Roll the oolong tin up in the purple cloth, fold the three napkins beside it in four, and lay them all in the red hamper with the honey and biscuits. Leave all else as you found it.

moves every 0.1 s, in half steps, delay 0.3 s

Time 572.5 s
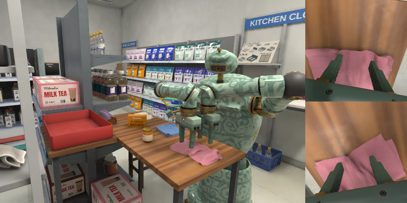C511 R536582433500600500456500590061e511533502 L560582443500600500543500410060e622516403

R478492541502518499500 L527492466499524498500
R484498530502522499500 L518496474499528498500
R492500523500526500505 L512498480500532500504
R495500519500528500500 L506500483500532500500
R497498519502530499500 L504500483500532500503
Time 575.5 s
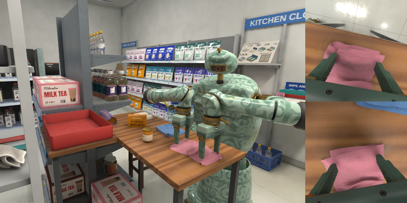C511 R535588453500600500567500574081e498546513 L557589420500600500418500443080e626540396

R501504502498500501497
hold
R500502500500500500500
hold
hold
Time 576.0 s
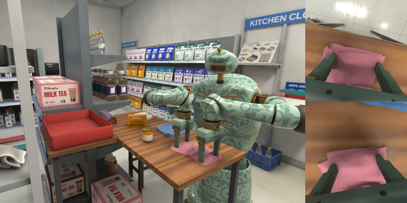C511 R536592453500600500567500575078e498549513 L557593420500600500418500442080e626542396

R497502503500506500500 L502504499
R493502509500510500503 L503504497
R492502512500512500500 L505504496
R493502514500512500497 L505504496
R493502514500512500500 L504504494
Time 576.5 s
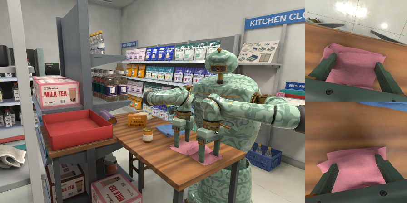C511 R535593453500600500569500573079e498549513 L557593420500600500418500443080e626542396

R492502512500512500500 L506504493
R494502511500512500500 L506504493
R494502511500512500500 L504504494
R493502514500512500500 L505504496
R493502514500512500503 L505504496
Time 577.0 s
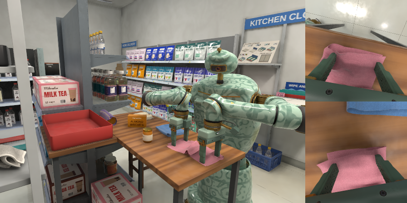C511 R533593456500600500577500564078e495550517 L558593419500600500418500442080e627543395

R492502512501512502503 L504504494
R494502511501510502500 L504504494
R497502508500506500497
hold
hold
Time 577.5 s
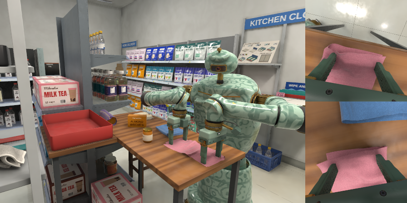C511 R531592459500600500583500556081e494551520 L559593418500600500418500442080e628543395

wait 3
R498490501500500500503 L502490499
R498478501 L502478499
R501470502 L503472501
R501472502501498502497 L503472501498498501497
R500478500501486502500 L503476501500486500497
